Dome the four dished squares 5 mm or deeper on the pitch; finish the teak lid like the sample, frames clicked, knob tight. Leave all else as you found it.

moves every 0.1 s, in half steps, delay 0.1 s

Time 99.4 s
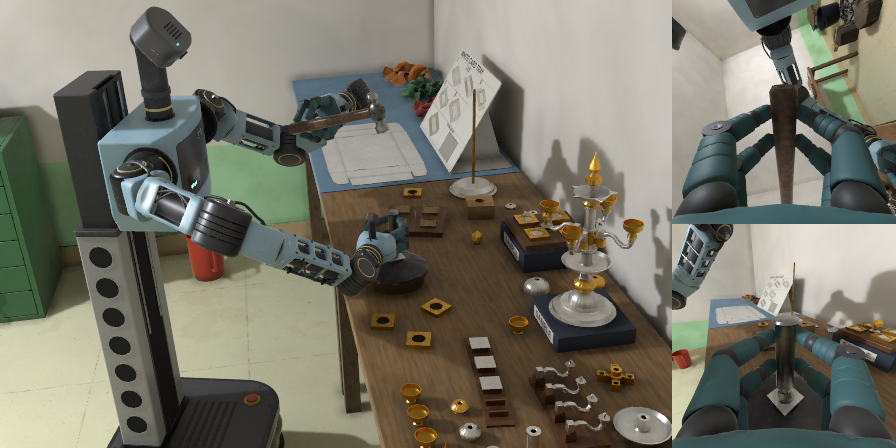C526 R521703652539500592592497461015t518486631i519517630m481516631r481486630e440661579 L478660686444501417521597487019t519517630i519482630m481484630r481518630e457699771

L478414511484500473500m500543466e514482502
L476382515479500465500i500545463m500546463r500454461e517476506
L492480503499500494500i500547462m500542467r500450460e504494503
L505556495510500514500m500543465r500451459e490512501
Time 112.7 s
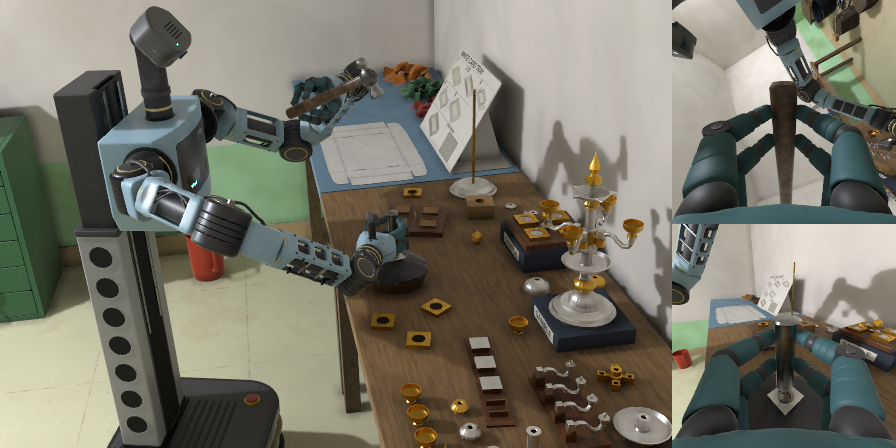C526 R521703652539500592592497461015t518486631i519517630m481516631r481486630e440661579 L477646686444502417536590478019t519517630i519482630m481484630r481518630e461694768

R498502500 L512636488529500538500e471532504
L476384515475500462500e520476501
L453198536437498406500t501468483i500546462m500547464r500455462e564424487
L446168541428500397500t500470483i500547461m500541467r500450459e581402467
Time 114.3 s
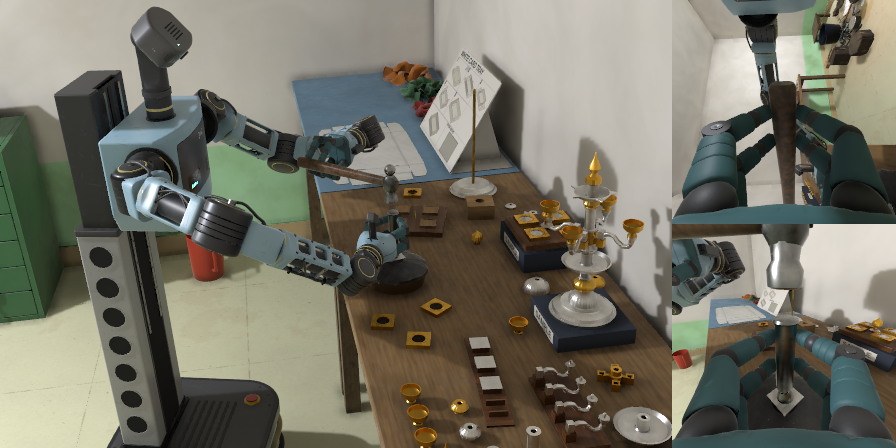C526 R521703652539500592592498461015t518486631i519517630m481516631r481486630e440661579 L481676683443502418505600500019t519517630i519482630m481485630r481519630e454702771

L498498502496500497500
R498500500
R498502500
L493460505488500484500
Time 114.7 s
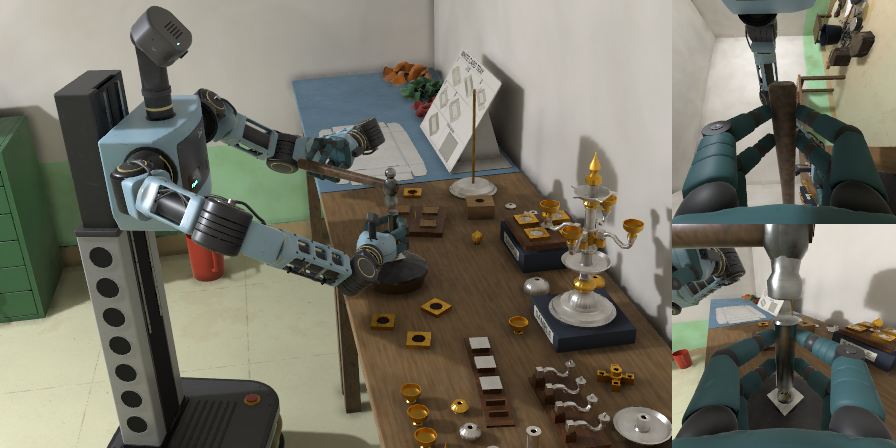C526 R521703652539500592592498461015t518486631i519517630m481516631r481486630e440661579 L481676683443502418504600499019t519517630i519482630m481485630r481519630e454702771

L484392514473500464500
L472304524454500437500e544454486
L461226535436500412500e571418468
L468306526452500437500e552440475
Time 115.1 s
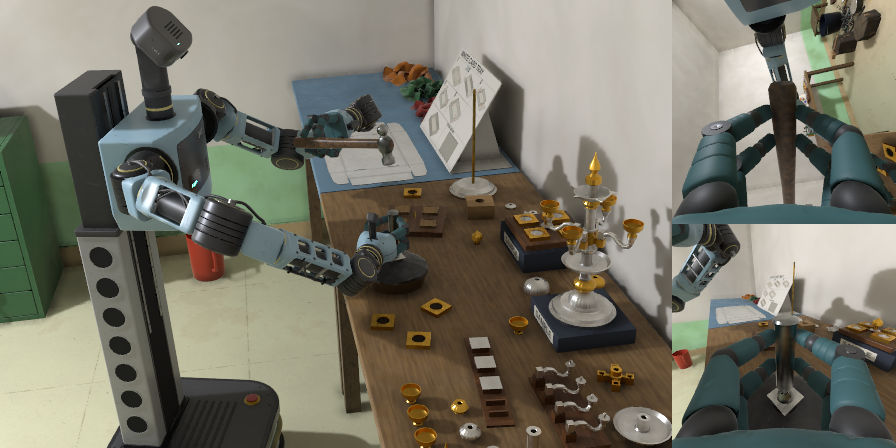C526 R521703652539500592592498461015t518486631i519517630m481516631r481486630e440661579 L479656686444501417525596485019t519517630i519482630m481485630r481519630e457699770

L496512499498502502500e494508501
L530728472547500567500m500545465e440572522
L555854457576500606500e427592514
L532754472554500574500e453558505
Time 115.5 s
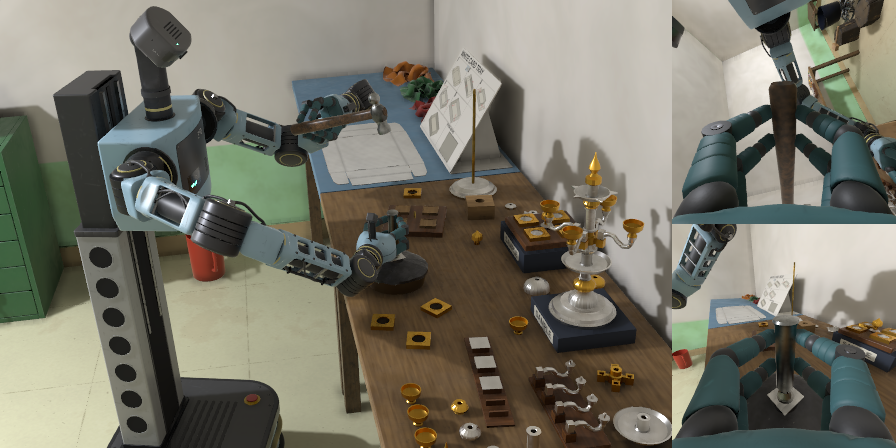C526 R521703652539500592592498461015t518486631i519517630m481516631r481486630e440661579 L480660685443501418522597486019t519517630i519482630m481484630r481518630e460696769

R496504499 L492508503502500500500e495504503
R496502499 L460276529453500431500e541450496
L445154543424498394500e579406473
L457254532442500423500m500542467e561428472
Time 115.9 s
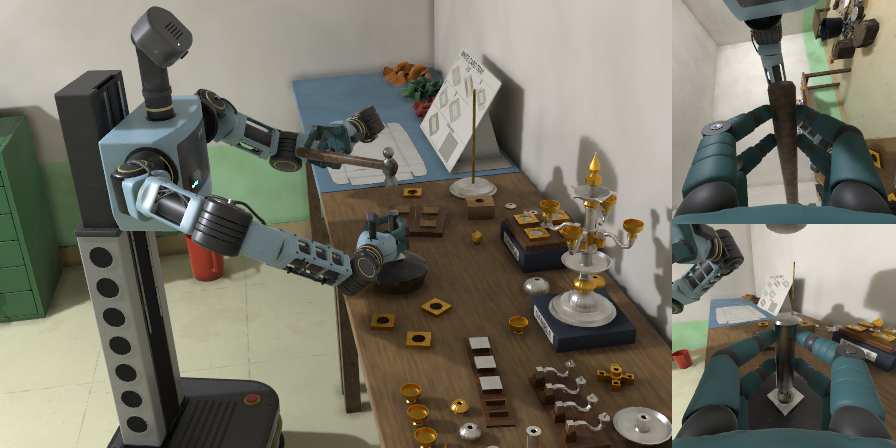C526 R521703652539500592592498461015t518486631i519517630m481516631r481486630e440661579 L480661685443501418520597487019t519517630i519482630m481486630r481520631e456700770

L492488503493500495500
L530716476545500565500m500544465r500452459e445566520
L554850459574500603500e429588514
L532752472554502574500e454554508
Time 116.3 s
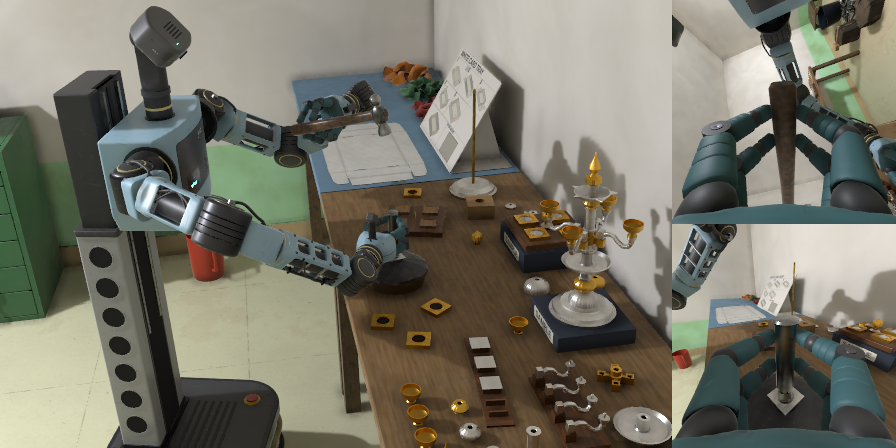C526 R521703652539500592592497461015t518486631i519517630m481516631r481486630e440661580 L480660685444501417521597486019t519517630i519482630m481485630r481519630e459696769

L492506501502502500500e497502504
L460274527453500431500e543448496
L445152543424498392500e578404475
L455254532443500421500m500542467r500451460
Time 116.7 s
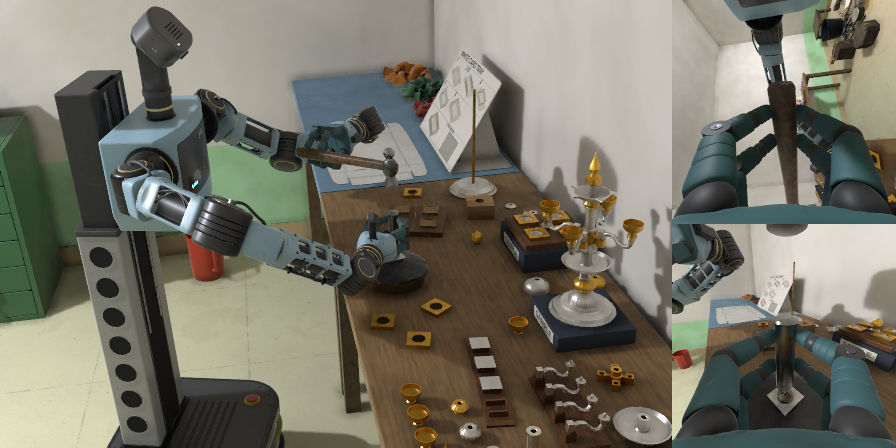C526 R521703652539500592592498461015t518486631i519517630m481516631r481486630e440661579 L480661685443501418520597487019t519517630i519482630m481486630r481520630e456700770

L489488505493500493500
L530716476543500565500m500544465r500452460e445568520
L554848459574500605500e429588514
L534752473554500574500
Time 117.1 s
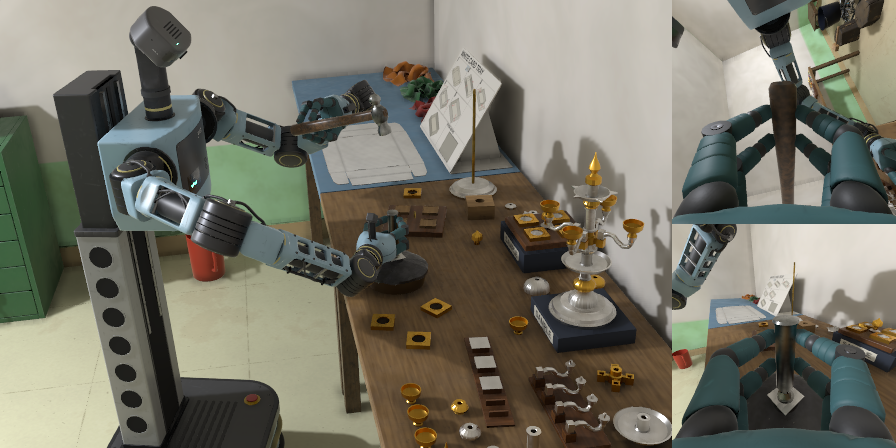C526 R521703652539500592592498461015t518486631i519517630m481516631r481486630e440661580 L480660685443500418521597486019t519517630i519482630m481484630r481518630e459696769

L492506501502500500500
L460274527453498431500e543450496
L446152541424498394500e580404475
R496500499 L455254532443500421500m500542467e562426474
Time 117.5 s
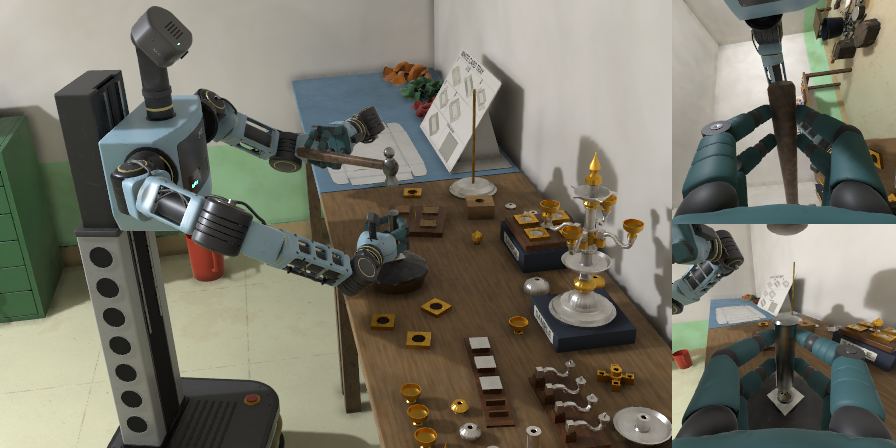C526 R521703652539500592592498461015t518486631i519517630m481516631r481486630e440661579 L480661685444501417520597487019t519517630i519482630m481486630r481520630e456700770

L489488505493502493500
R498502500 L530716476544502563500m500544465e445566520
Rt501528484r500541468 L554850459574500603500e429588514
L532752474554500574500
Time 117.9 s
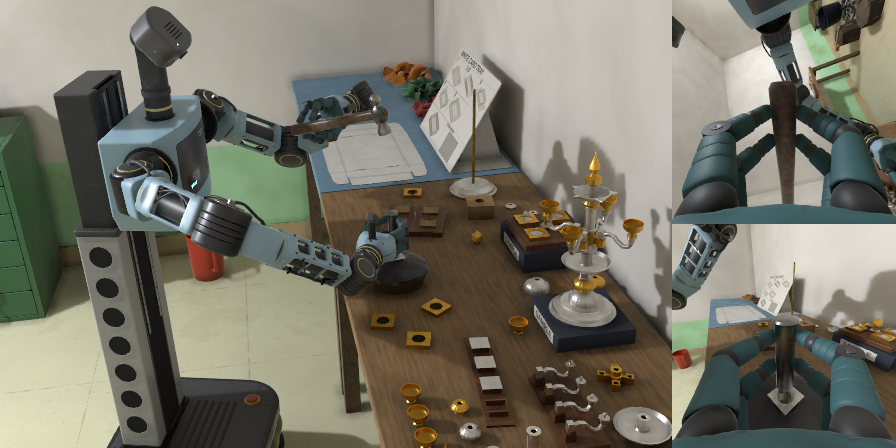C526 R521703652539500592592498461015t518486631i519517630m481516631r481486630e440661579 L480660685443500418521597486019t519517630i519482630m481484630r481518630e459696769

R498504500 L492506503502500500500
R496502499 L473374516475500462500
L484428510487500478500e511482506
L500528498507500507500
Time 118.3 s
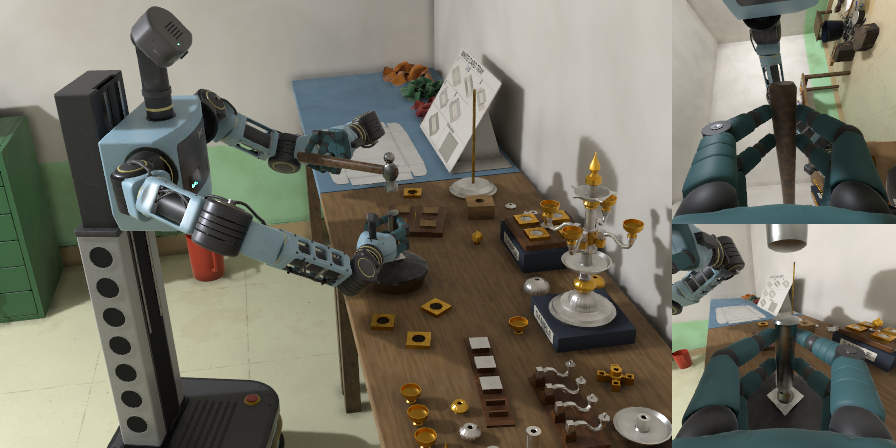C526 R521703652539500592592498461015t519486631i519517630m481516631r481486630e440661579 L481669684443501418512599492019t519517630i519482630m481485630r481519630e455701770

L507558495
hold
L498508500
L498500500
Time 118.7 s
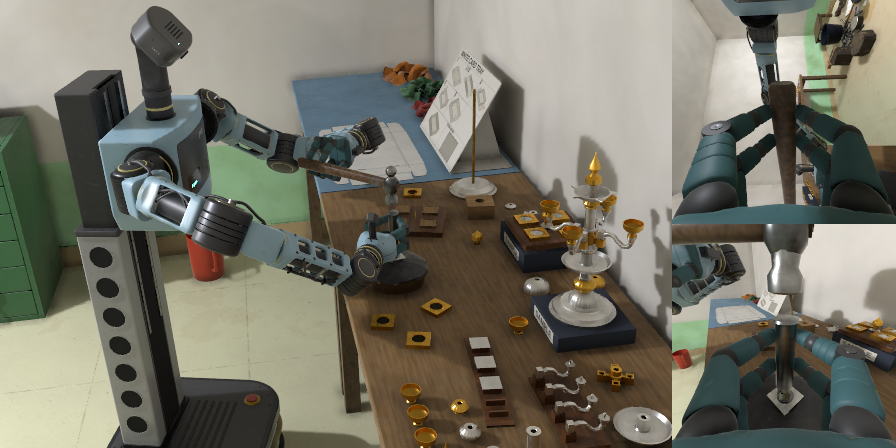C526 R521703652539500592592498461015t519486631i519517630m481516631r481486630e440661579 L481676684443501418504600498019t519517630i519482630m481485630r481519630e454702771

hold
R498500500 L498492500
L498470500
R498496500 L499442504500500498500
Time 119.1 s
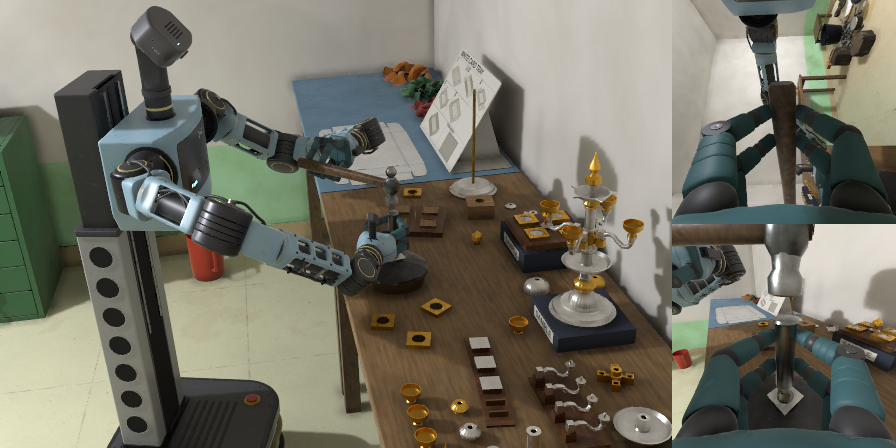C526 R521703652539500592592498461015t519486631i519517630m481516631r481486630e440661579 L482676684443501418504600498019t519517630i519482630m481485630r481519630e454701771

R496474499 L512424526512492502500m500543467
R496444499 L527424552529484506500
R498406502 L545462583547474513500
R495384503 L556508603560466517500
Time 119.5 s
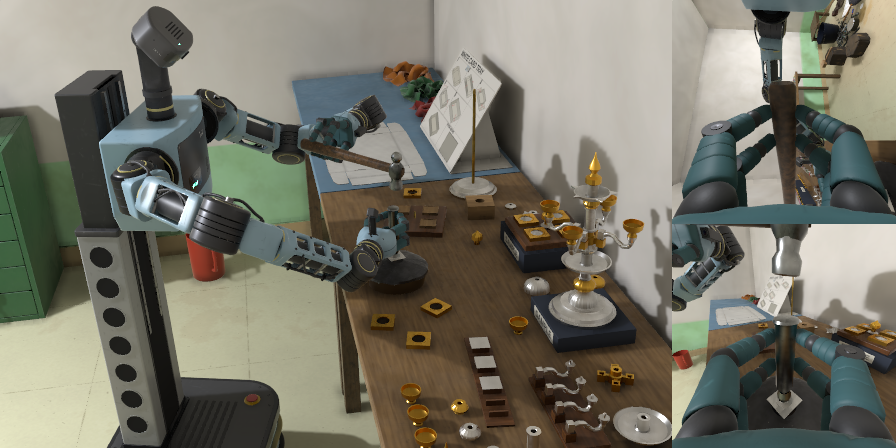C526 R521699652539500592592498461015t519486631i519517630m481516630r481486630e439659578 L485665688447509416501600510019t519517630i519482630m481485630r481519630e457696773

R497390504 L565544614566460521500e481436578
R498410502 L569556615568456522500e480436570
R498446502 L569558613568452522500
R498472500 L569558613568450522500
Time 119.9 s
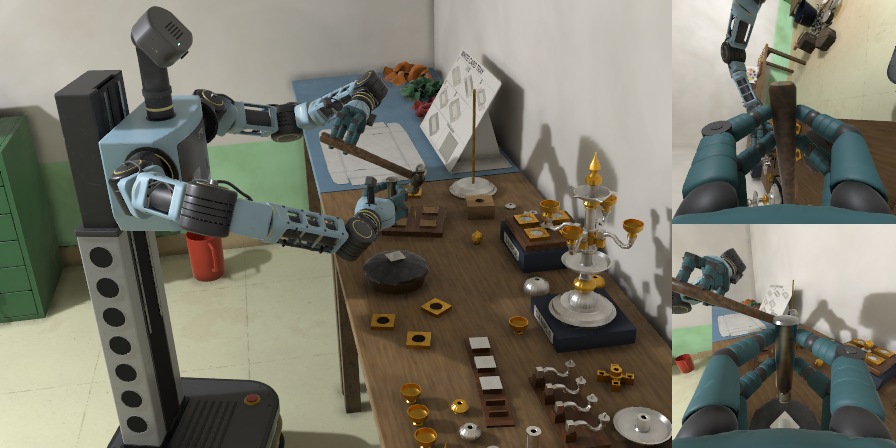C526 R521682652539501592592498461015t519486631i519517630m481516630r481486630e435650576 L496672707464536414481587545019t519517630i519482630m481485630r481519630e455685786

R496490499 L567558613567446524500
L567558611565444523500
L565558608564440521500
L566558606562438519500
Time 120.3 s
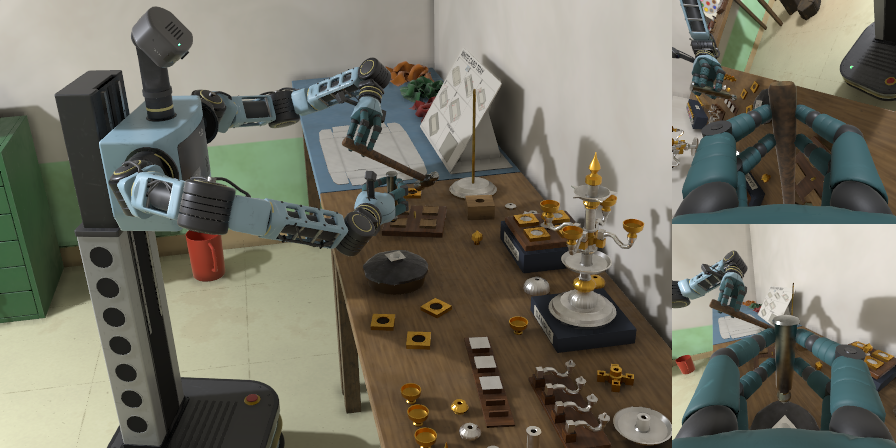C526 R521680652539501592592498461015t519486631i519517630m481516630r481486630e434649576 L509683726481563425452561563019t519517630i519482630m481485630r481519630e452677793

L566558606562436519500
L568558605562434519500
L568558605560432517500
L568558603559428514500
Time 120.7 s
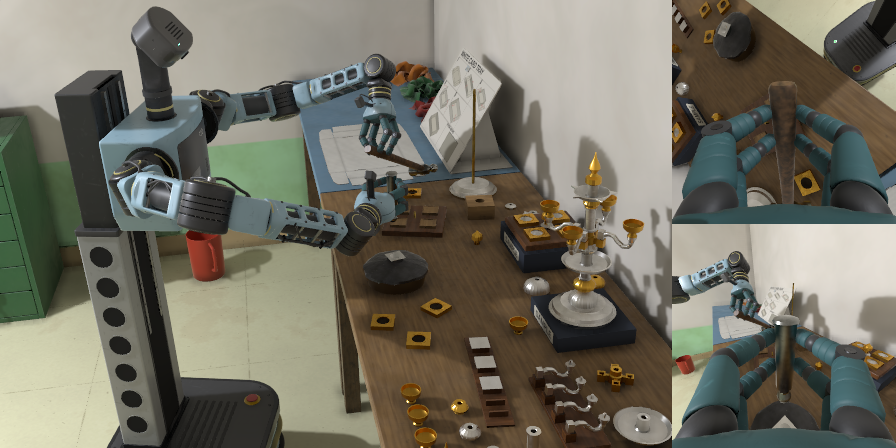C526 R521680652539500592592498461015t519486631i519517630m481516630r481486630e434649576 L521693745495584446422530555019t519517630i519482630m481484630r481518630e453672793

L566558602559426514500m500544465r500452459
L566558602559424512500e537480467
L565558600557424510500
L563556594555428508500
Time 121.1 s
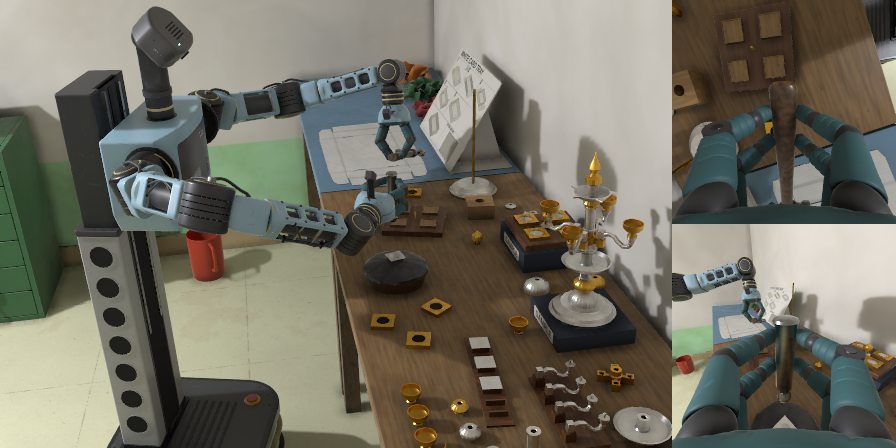C526 R521680653539500592592498461015t519486631i519517630m481516630r481486630e434649576 L533704763502597475403508523019t519517630i519482630m481484630r481518630e457670790

L554546578546440506500
L540534558538454503500
L524518534526472502500
hold
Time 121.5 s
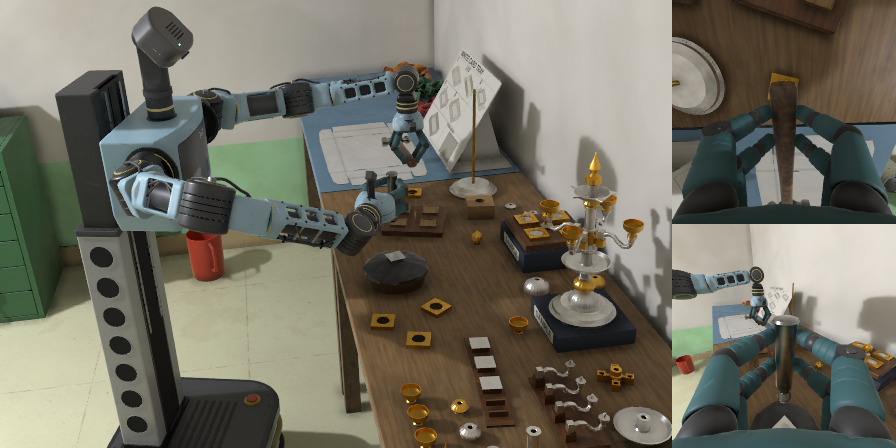C526 R522680653539500592592498461015t519486631i519517630m481516630r481486630e434649576 L542712777501600499400501490019t519517630i519482630m481484630r481518630e464667782

hold
hold
hold
hold
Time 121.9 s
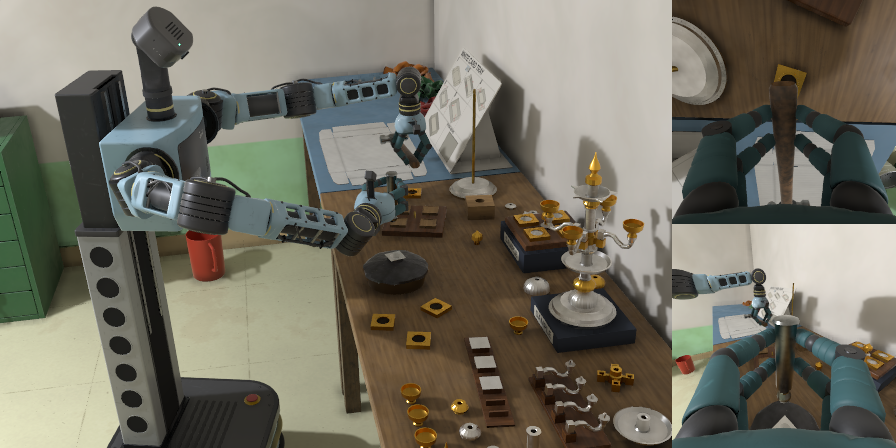C526 R521680652539500592592498461015t519486631i519517630m481516630r481486630e434649575 L543713778502600502401502487019t519517630i519482630m481484630r481518630e465667779

hold
hold
R496498497
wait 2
B501498500
B503494500
B505487500
B507479500
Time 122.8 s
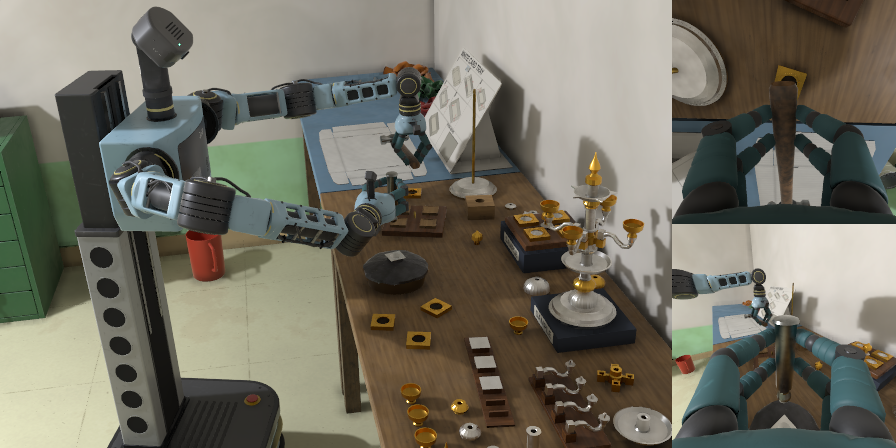C526 R522680652539501592592498461015t519486631i519517630m481516630r481486630e434649574 L543713778502600502401502487019t519517630i519482630m481484630r481518630e465667778

B510472500
B513466500
B515460500
B517454500
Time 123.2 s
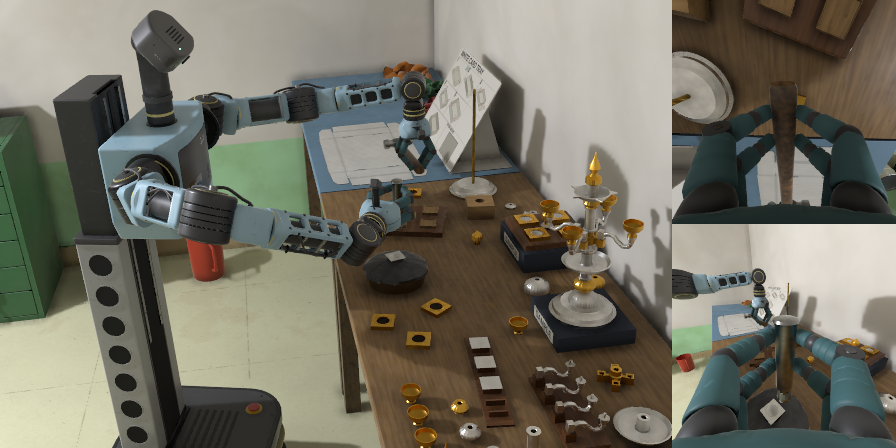C526 R524680640539500592592498461015t519486631i519517630m481516630r481486630e437649563 L545713766502600502401502487019t519517630i519482630m481484630r481518630e468667767

B519449500
B521445499
B522441499
B524437500
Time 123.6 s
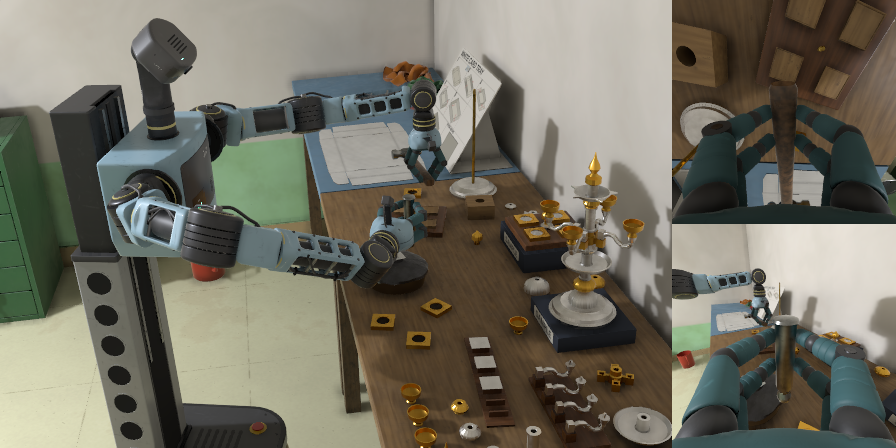C526 R529680618539500592592498461015t519486631i519517630m481516630r481486630e442649541 L550713744502600502401502487019t519517630i519482630m481484630r481518630e473667745

Rt499528484i501457469m501456466r501541469 B525434500
B525432500
B525431500
B526430500
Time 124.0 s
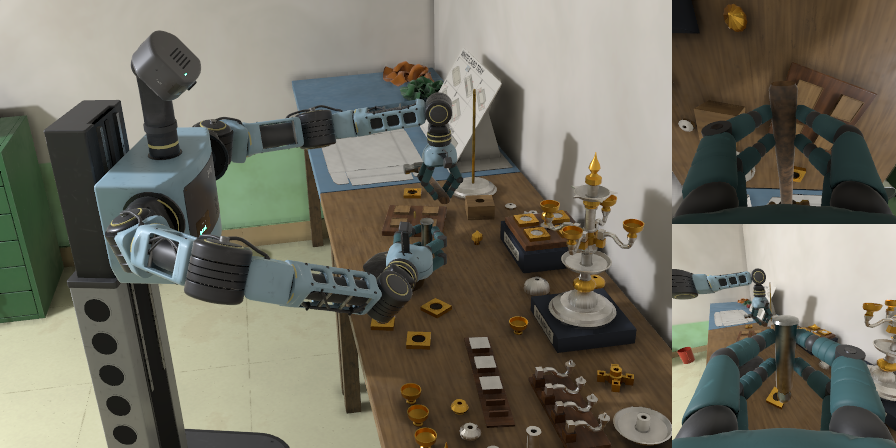C526 R535680589539500592592498461015t518486631i519517630m481516631r481486630e448649512 L557713715502600502401502487019t519517630i519482630m481484630r481518630e479667716

B526430499
B526432499
B525434500
B524436500
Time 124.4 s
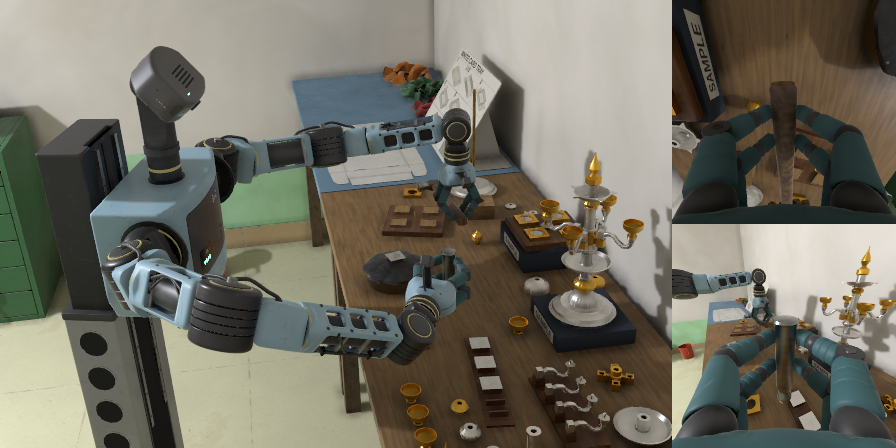C526 R542680558539500592592498461015t518486631i519517630m481516631r481486630e454649482 L564713684502600502401502487019t519517630i519482630m481484630r481518630e486667686

B522439500
B521443500
B520447500
B518452500
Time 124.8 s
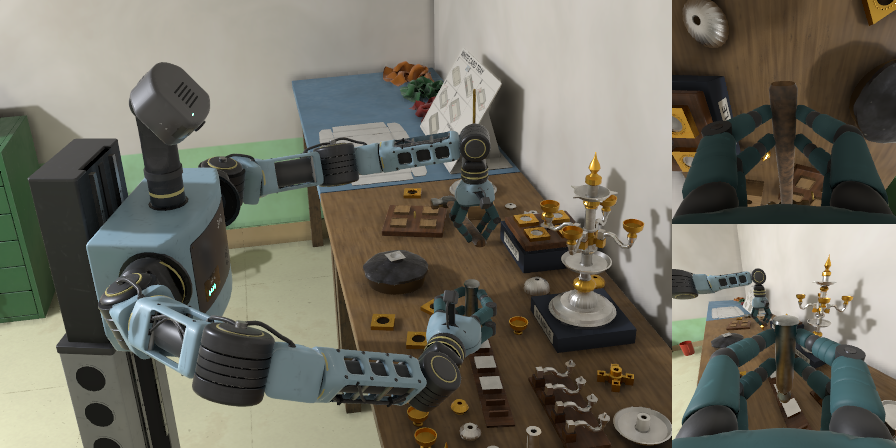C526 R548680531539500592592498461015t518486631i519517630m481516631r481486630e460649455 L569713657502600502401502487019t519517630i519482630m481484630r481518630e492667659

B516458500
B513464500
B511470500
B509477500
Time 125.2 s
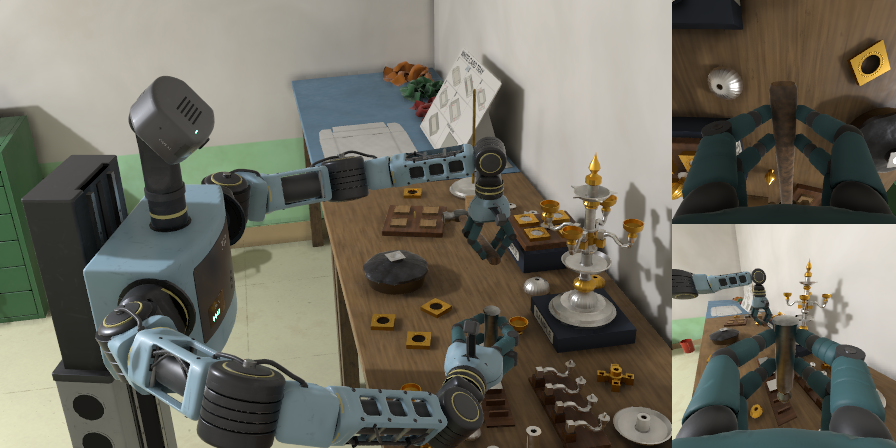C526 R552680512539500592592498461015t518486631i519517630m481516631r481486630e465649436 L574713638502600502401502487019t519517630i519482630m481484630r481518630e496667640

B506484500
B503491499
Li500547463m500545464
hold
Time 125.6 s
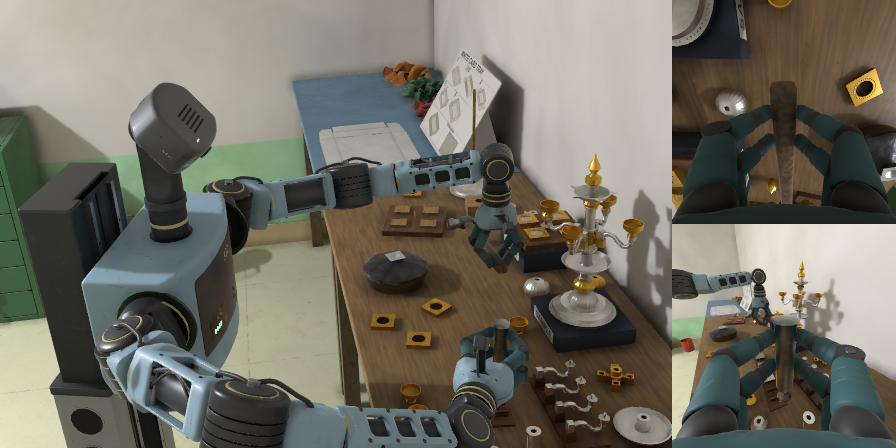C526 R554680504539500592592498461015t518486631i519517630m481516631r481486630e466649428 L576713630502600502401502487019t519517630i519482630m481484630r481518630e498667632

hold
hold
hold
hold
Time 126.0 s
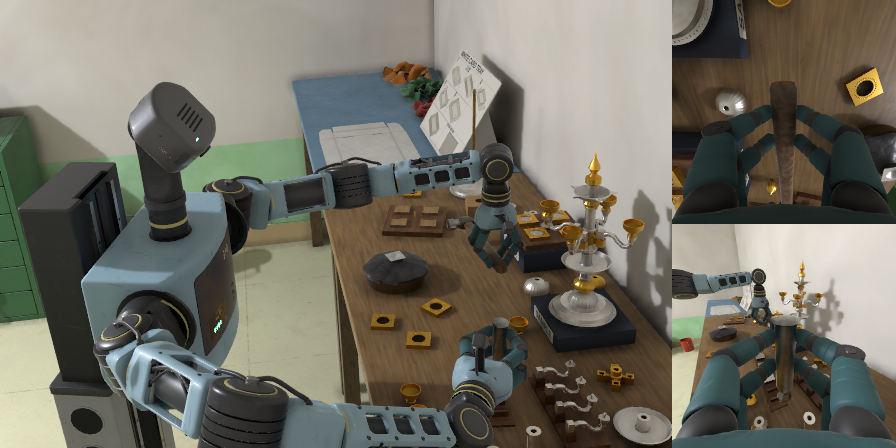C526 R554680504539500592592498461015t518486631i519517630m481516631r481486630e466649428 L575713630502600502401502487019t519517630i519482630m481484630r481518630e498667632

hold
hold
L488518484498500498500
L482540469498498500500
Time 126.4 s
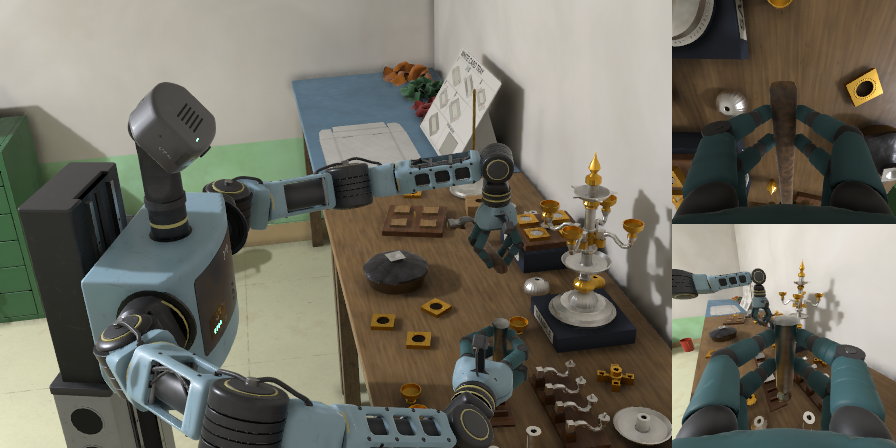C526 R554680504539500592592498461015t518486631i519517630m481516631r481486630e466649428 L575713630502600502401502487019t519517630i519482630m481484630r481518630e498667632

L475554460500498502500
L477552462
L482534473
L490516484
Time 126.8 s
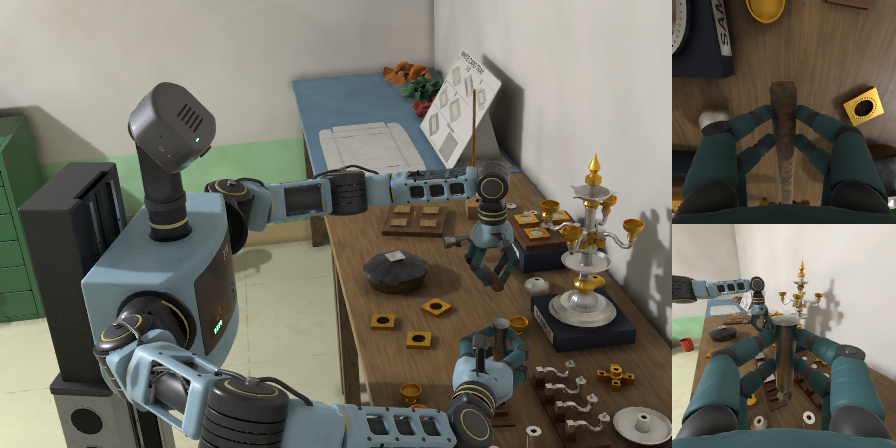C526 R554680504539500592592498461015t518486631i519517630m481516631r481486630e466649428 L572722624501600500401501486019t519517630i519482630m481484630r481518630e495672634

hold
hold
hold
L496514499506500503500
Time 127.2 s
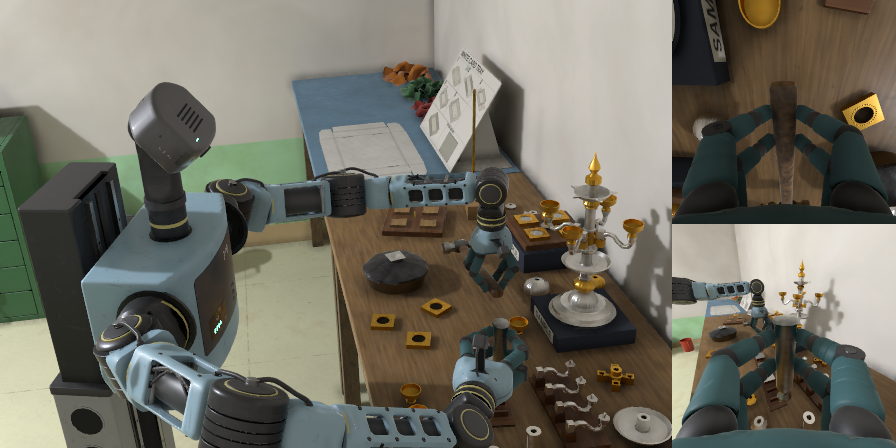C526 R554680504539500592592498461015t518486631i519517630m481516631r481486630e466649428 L572724623501600500401501486019t519517630i519482630m481484630r481518630e495673634

L496532499509500505500
L496544499
L496542499
L496526499
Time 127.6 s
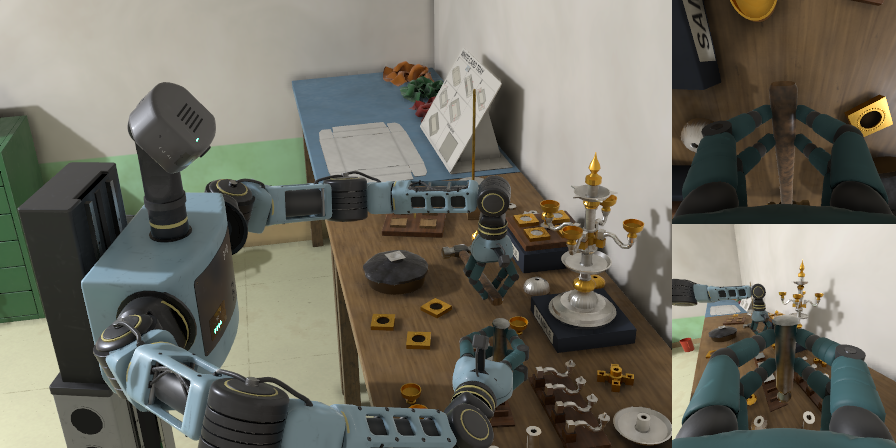C526 R554680504539500592592498461015t518486631i519517630m481516631r481486630e466649428 L572729623499600502401499486019t519517630i519482630m481484630r481518630e496675633

hold
hold
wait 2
L498498500
L498502500
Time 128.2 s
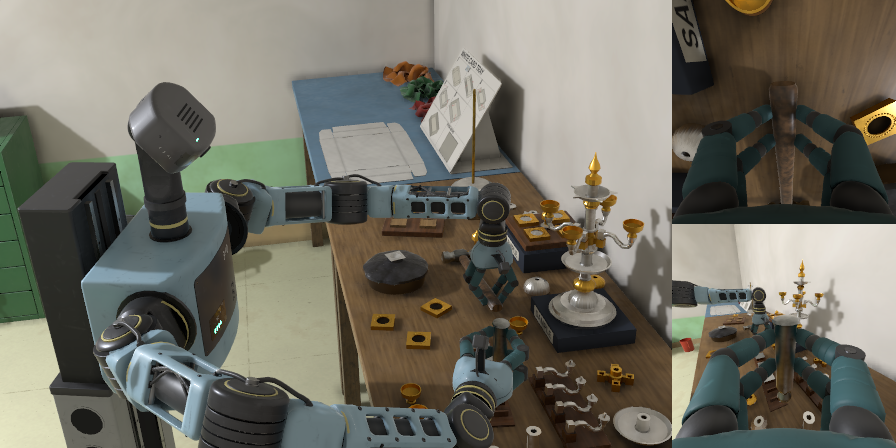C526 R554680504539500592592498461015t518486631i519517630m481516631r481486630e466649428 L572732623499600502401499487019t519517630i519482630m481484630r481518630e496676632

L496506499
L496508499
L496508499
L496508499
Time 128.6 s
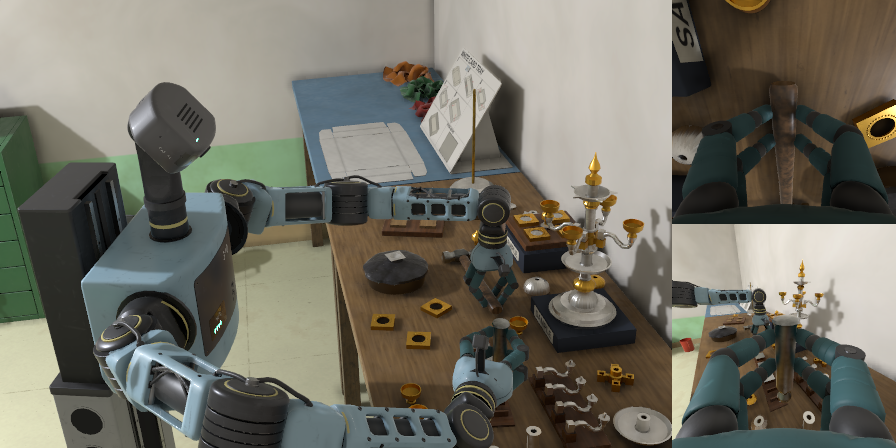C526 R554680504539500592592498461015t518486631i519517630m481516631r481486630e466649428 L572733623499600503401499487019t519517630i519482630m481484630r481518630e496677632

hold
hold
L498494500500500498500
hold
hold
